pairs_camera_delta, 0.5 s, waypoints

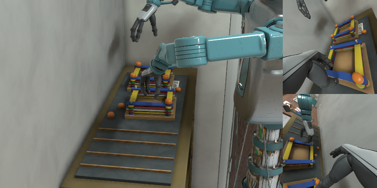R 19 -249 1906, 0 91 41, -73 28 -62, 96, tips 15 -12 123, 21 106 124, 4 106 125. L 40 0 1752, 2 91 41, 62 31 -72, 39, tips 16 -20 125, 24 -73 126, 6 -74 126. Base. Camera 834, -1 -91 -41

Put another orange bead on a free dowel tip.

R: position x=+0 y=+0 z=+0 | L: position x=-142 y=+35 z=+23 rotation rx=-0.3 ry=-14.2 rz=-5.7 grip=+1 thumb thumb_x=+0 thumb_y=+0 thumb_z=+0 index index_x=+0 index_y=+1 index_z=+0 middle middle_x=+0 middle_y=+0 middle_z=+0 | base forward=+0 left=+0 turn_left=+0.0
